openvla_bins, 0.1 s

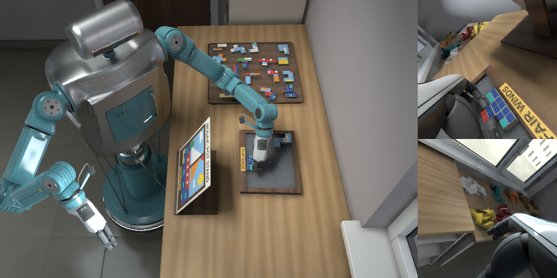R -316 271 1124, 2 58 82, 65 62 -45, 96, tips 15 -12 123, 21 106 124, 4 106 125. L 185 100 1495, -2 57 82, 5 -82 57, 9, tips 18 -30 107, 19 -63 108, 6 -45 63. Base. Camera 1299, -2 -58 -82

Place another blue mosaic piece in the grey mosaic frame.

128 128 128 128 128 128 255 128 128 128 128 128 128 128 128 128 127 129 129 128 128 128 0 128 128 128 128 128 128 128 128 128 128 128 128
